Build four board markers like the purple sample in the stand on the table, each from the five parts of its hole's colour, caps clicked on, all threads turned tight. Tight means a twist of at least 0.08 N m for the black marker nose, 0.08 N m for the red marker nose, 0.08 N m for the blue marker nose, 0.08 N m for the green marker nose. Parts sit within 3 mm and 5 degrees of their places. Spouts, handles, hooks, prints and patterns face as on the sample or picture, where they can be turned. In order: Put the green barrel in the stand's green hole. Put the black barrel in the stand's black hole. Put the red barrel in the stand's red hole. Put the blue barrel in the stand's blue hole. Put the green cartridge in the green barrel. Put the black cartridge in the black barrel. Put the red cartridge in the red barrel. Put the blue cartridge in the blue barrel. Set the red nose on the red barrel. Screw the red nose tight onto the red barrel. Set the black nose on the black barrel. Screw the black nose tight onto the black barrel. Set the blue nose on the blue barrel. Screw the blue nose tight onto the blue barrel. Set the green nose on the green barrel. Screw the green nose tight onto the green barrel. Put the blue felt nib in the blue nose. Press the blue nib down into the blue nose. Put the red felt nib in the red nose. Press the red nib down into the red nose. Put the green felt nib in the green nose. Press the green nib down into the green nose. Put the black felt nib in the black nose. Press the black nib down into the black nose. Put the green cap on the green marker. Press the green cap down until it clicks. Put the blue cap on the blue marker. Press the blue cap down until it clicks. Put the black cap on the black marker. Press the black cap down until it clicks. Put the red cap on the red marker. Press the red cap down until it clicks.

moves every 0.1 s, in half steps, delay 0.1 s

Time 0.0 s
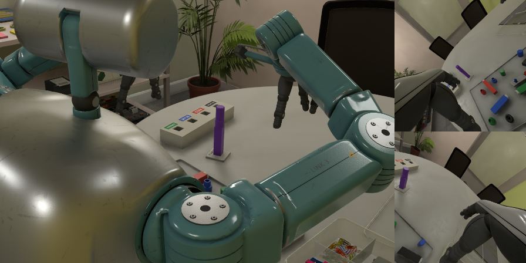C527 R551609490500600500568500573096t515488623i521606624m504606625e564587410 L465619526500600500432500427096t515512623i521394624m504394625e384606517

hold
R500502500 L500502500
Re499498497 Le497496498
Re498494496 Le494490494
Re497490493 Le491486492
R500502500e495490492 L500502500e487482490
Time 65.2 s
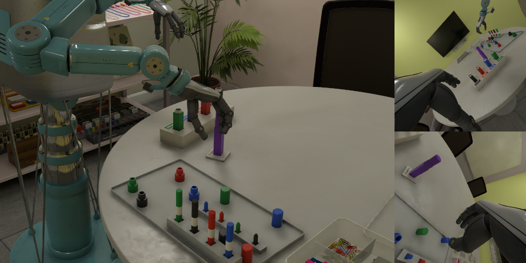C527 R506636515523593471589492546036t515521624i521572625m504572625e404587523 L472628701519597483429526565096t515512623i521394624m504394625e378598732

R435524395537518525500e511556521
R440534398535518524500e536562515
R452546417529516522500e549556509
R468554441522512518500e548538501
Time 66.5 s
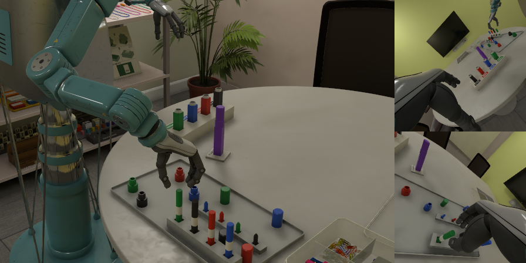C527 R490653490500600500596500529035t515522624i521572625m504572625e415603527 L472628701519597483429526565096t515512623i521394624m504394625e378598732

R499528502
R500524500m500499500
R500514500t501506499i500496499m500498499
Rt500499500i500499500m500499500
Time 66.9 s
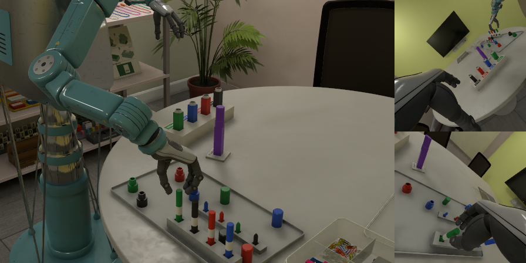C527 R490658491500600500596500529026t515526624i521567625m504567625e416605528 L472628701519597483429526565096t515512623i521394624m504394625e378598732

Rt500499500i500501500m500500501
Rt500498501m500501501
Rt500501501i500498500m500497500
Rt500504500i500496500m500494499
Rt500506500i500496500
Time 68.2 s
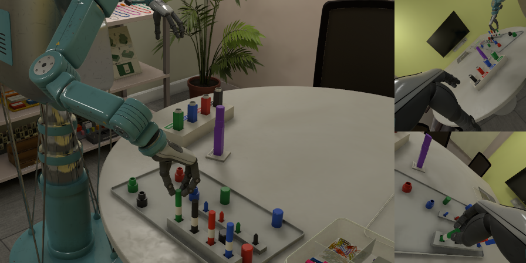C527 R490658491500600500596500529009t515533625i521558625m504558625e416605528 L472628701519597483429526565096t515512623i521394624m504394625e378598732

Rt501509498i500496499
R500498500m500496499
R500484500
R501464503m500496498
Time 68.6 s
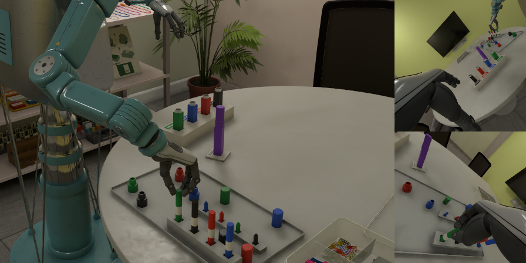C527 R490657491500600500596500529007t516536625i522558625m504557626e415604527 L472628701519597483429526565096t515512623i521394624m504394625e378598732

R500442519500492500500
R498428541500482500500
R497434578501470498500e481500507
R495446607503458499500t500508497i499495498e485516517
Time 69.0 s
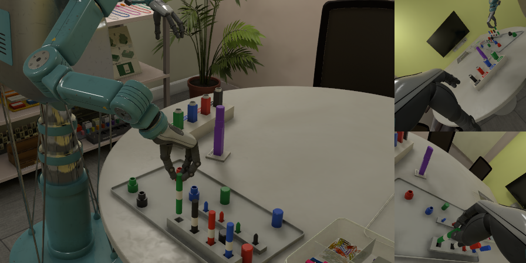C527 R490645497500600499593500538007t516536625i522558625m504557625e411602527 L472628701519597483429526565096t515512623i521394624m504394625e378598732

R495460623502448501500t500509497
R495466628502442501500t501510497i499494498m500495498
R493472630502438501500
R493476630503434499500
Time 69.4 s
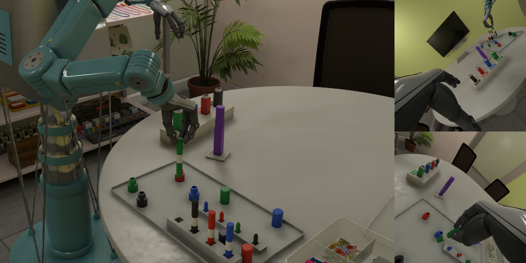C527 R489636526500600499567500574007t516536624i521558625m503557625e410603528 L472628701519597483429526565096t515512623i521394624m504394625e378598732

R494478632503432499500m501496498
R496480633503430499500
R496482633502430501500
R496484633503432502500
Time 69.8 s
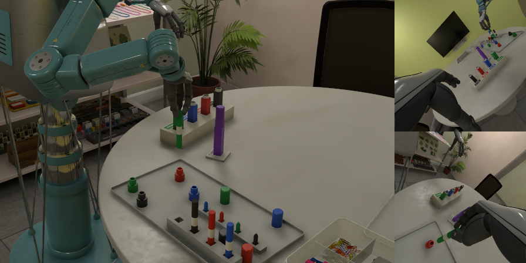C527 R488632551500600500530500596007t516536624i521558625m504557625e418603525 L472628701519597483429526565096t515512623i521394624m504394625e378598732

R494486632503434502500
R496488633503436499500
R495492631503442499500
R496494626503450499500
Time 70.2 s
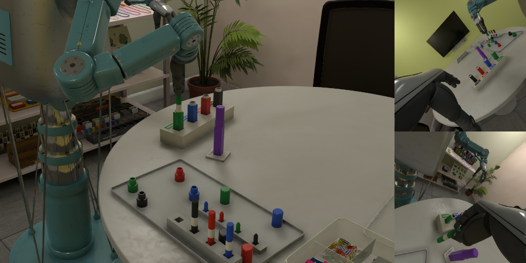C527 R486629579500600500482500598007t516536624i521558625m504557625e440603522 L472628701519597483429526565096t515512623i521394624m504394625e378598732

R497496608503462499500
R498500588502472501500
R498508560502482501500
R500512538503490499500
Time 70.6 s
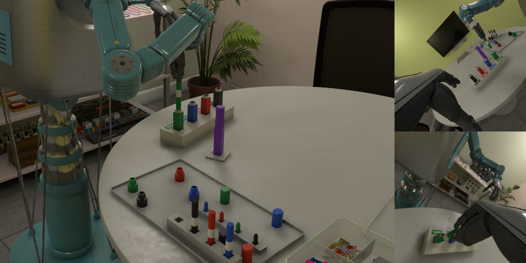C527 R485629600499600500457500591007t516536624i521558625m504557625e461601525 L472628701519597483429526565096t515512623i521394624m504394625e378598732

R501508517503496499500
R501504505t499507498i500496499m500497499
hold
hold
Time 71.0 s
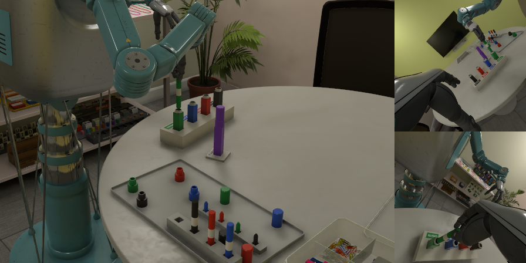C527 R486630603499600501455499589007t516536624i521558625m504557625e463601526 L472628701519597483429526565096t515512623i521394624m504394625e378598732

hold
R499500502
R498504503498500499500
R500506504
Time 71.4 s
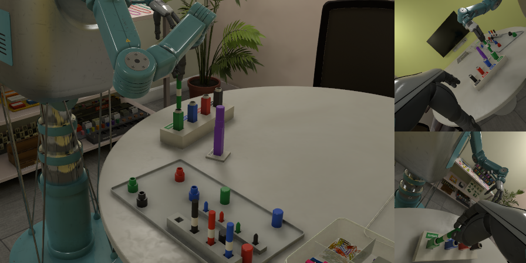C527 R485630604500600501455499589007t515536624i521558625m504558626e463601526 L472628701519597483429526565096t515512623i521394624m504394625e378598732

R501506503
R500506500
R498508499
R500510500
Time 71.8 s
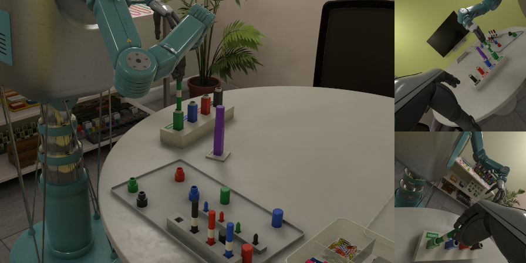C527 R485632604500600501455499589007t515536624i521558625m504558626e463601526 L472628701519597483429526565096t515512623i521394624m504394625e378598732

R500510500
R500508500
hold
hold
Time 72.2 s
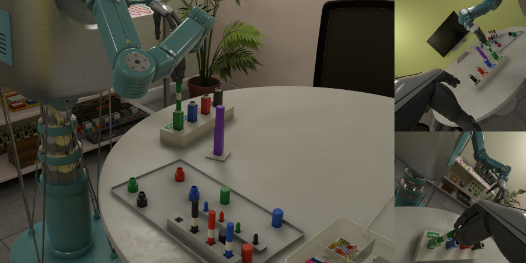C527 R485634604500600501455499589007t515536624i521558625m504558626e462602526 L472628701519597483429526565096t515512623i521394624m504394625e378598732

hold
R500512500
R500524500
R500536500
